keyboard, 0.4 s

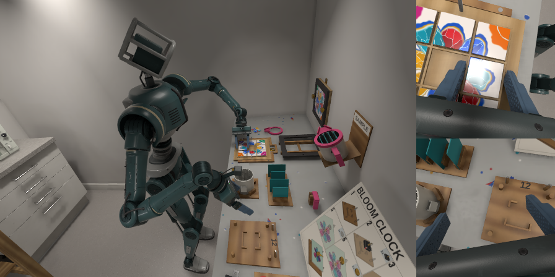R 29 589 514, 56 82 14, 25 0 -97, 110. L 93 720 1030, -9 82 -56, -98 1 17, 56. Base. Camera 751, -9 52 85, 99 16 0

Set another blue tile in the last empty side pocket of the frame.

L> a1 r13 w1
